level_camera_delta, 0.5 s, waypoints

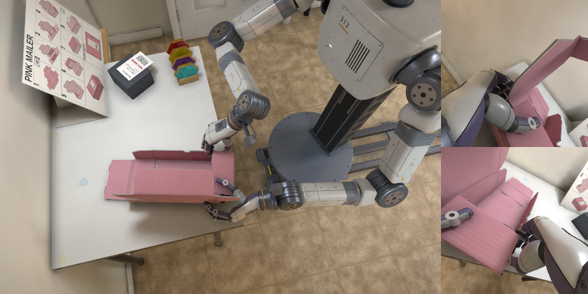R -25 897 373, 1 98 -21, -100 0 -6, 23, tips 15 28 124, 21 65 126, 4 66 125, -12 66 122, -28 68 109. L -39 885 224, -86 14 49, 48 -12 87, 59, tips 36 0 122, 24 -74 127, 4 -73 125, -13 -75 121, -28 -95 107. Camera 1761, -2 92 40, 100 2 0

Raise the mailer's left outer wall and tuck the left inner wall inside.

R500500499500500499499t501501500i500500500m500500500r500500500l500500500 L500495500502499502501t498501500i493499497m500500501r500500500l500500500
